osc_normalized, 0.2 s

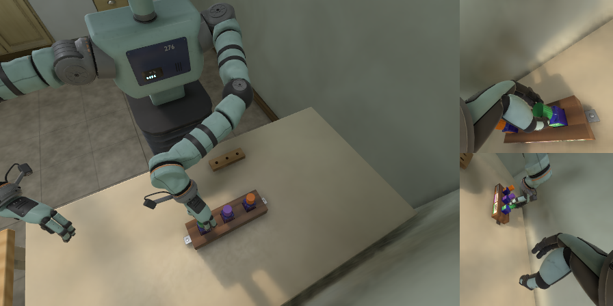R 467 -389 208, 38 -4 -92, 66 71 24, 45, tips 13 10 105, 21 67 105, 5 68 105. L 563 -83 106, 0 0 -100, -89 -45 0, 22, tips 13 -20 104, 20 -55 105, 5 -55 106. Base. Camera 750 -101 724, -48 26 -83, 46 89 1

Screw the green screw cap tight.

[0.000, -0.002, -0.001, 0.000, 0.000, 0.000, -0.12, 0.000, 0.000, 0.000, 0.000, 0.000, 0.000, 0.000, 0.000, 0.000, 0.000, -0.008, -0.002, -0.001, -0.001, -0.263, 0.87, 0.000, -0.009, -0.007, -0.001, -0.002, -0.004, 0.000, 0.002, -0.001, 0.000, 0.000, 0.000]
